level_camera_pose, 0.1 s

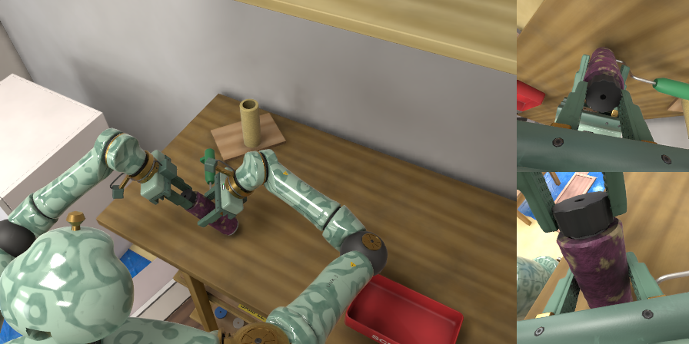R -188 903 646, -72 69 -6, -10 -1 100, 53. L -218 833 643, 53 85 5, -12 2 99, 38. Base. Camera 1778, -4 76 65, 100 6 0
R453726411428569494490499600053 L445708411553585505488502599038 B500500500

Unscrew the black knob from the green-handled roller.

R453726411427568494490499600043 L445708411553584504457523587028
